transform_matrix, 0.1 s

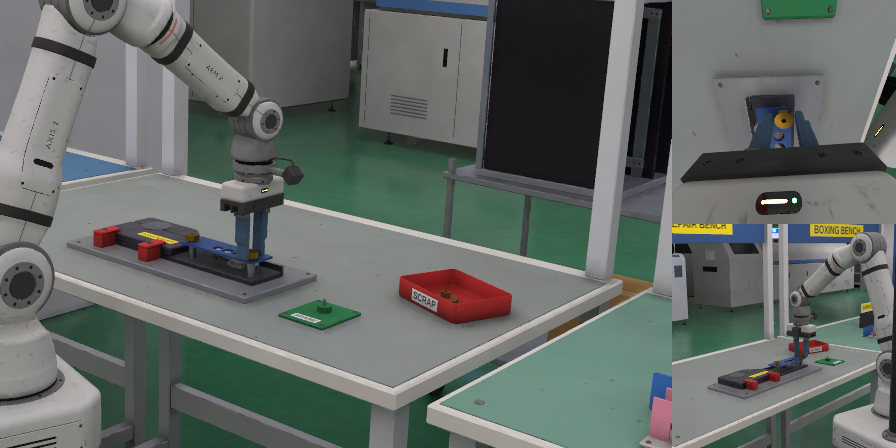R 504 63 67, -1 1 -100, -94 -34 0, 31. Camera -448 -1467 592, 57 78 -25, 81 -58 5
matrix: 0.336 -0.942 -0.007 0.504 -0.942 -0.336 0.006 0.063 -0.008 0.005 -1.000 0.067; gripper: 0.031

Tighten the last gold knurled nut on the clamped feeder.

matrix: 0.336 -0.942 -0.007 0.504 -0.942 -0.336 0.006 0.063 -0.008 0.005 -1.000 0.068; gripper: 0.012
